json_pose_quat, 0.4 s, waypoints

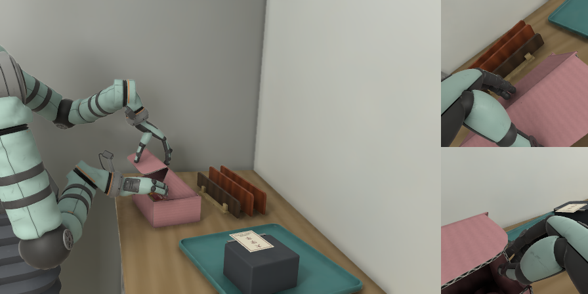R 429 -57 953, 83 32 -45, 45 -87 20, 6, tips 13 28 105, 18 48 105, 4 45 104. L 442 46 1007, -16 -13 -98, -99 8 15, 77, tips 12 5 105, 17 -84 105, 4 -84 105. Base. Camera -22 -1098 1371, 50 83 -25, 86 -50 5
{"right": {"position": [0.429, -0.057, 0.953], "rotation": [0.037, -0.815, -0.250, -0.522], "gripper": 0.006, "thumb": [0.013, 0.028, 0.105], "index": [0.018, 0.048, 0.105], "middle": [0.004, 0.045, 0.104]}, "left": {"position": [0.442, 0.046, 1.007], "rotation": [0.103, 0.679, -0.726, -0.006], "gripper": 0.077, "thumb": [0.012, 0.005, 0.105], "index": [0.017, -0.084, 0.105], "middle": [0.004, -0.084, 0.105]}, "base": [0.000, 0.000, 0.000]}

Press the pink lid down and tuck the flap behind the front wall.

{"right": {"position": [0.407, -0.068, 0.957], "rotation": [0.036, -0.815, -0.247, -0.522], "gripper": 0.018, "thumb": [0.012, 0.023, 0.105], "index": [0.018, 0.055, 0.105], "middle": [0.004, 0.054, 0.105]}, "left": {"position": [0.443, 0.046, 1.007], "rotation": [0.102, 0.676, -0.729, -0.006], "thumb": [0.013, 0.006, 0.105]}}
